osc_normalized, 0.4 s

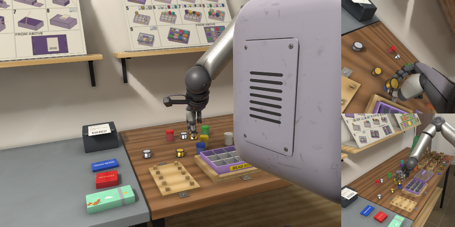R 500 -149 92, 0 0 -100, 86 -52 0, 24, tips 13 20 104, 20 56 106, 5 57 105, -8 36 47. Base. Camera -136 309 367, 83 -50 -26, -53 -85 -7

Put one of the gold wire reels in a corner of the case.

[-0.260, -0.047, -0.084, 0.000, 0.008, 0.304, 0.77, 0.000, 0.000, 0.000, 0.000, 0.000, 0.000, 0.000, 0.000, 0.000, 0.000, 0.000, 0.000, 0.000, 0.000, 0.000]
